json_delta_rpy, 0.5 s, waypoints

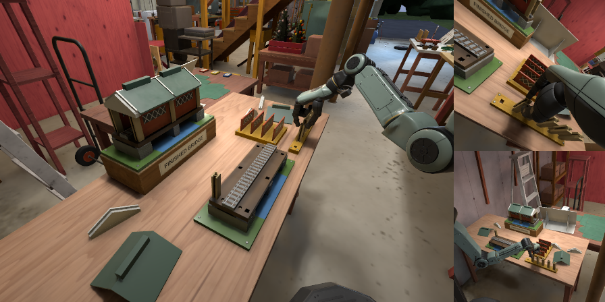R 602 95 99, 0 -1 -100, 65 76 -1, 8, tips 20 37 148, 21 75 150, 8 52 90, -13 48 80. Base. Camera -82 532 508, 79 -15 -59, -17 -98 2

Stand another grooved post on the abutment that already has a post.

{"arm": {"position": {"x": -0.3, "y": 0.0, "z": -3.1}, "rotation": {"roll": 0.3, "pitch": -0.4, "yaw": 0.5}, "grip": 0.00, "thumb": {"thumb_x": 1.3, "thumb_y": 11.6, "thumb_z": -2.7}, "index": {"index_x": 2.6, "index_y": -14.8, "index_z": -3.5}, "middle": {"middle_x": 0.0, "middle_y": 0.0, "middle_z": -0.7}, "ring": {"ring_x": 0.0, "ring_y": 0.0, "ring_z": -1.4}}, "base": {"forward": 0.2, "left": 0.0, "turn_left": 0.0}}
